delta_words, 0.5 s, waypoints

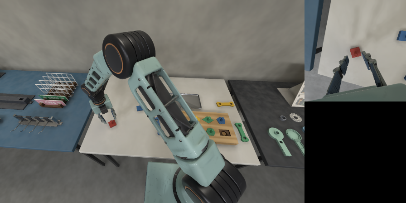R -271 675 390, 0 100 0, 85 0 52, 52. Base. Camera 751, 0 79 61, 100 0 0

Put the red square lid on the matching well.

R right 3 down 35 tipaway 0 close 24
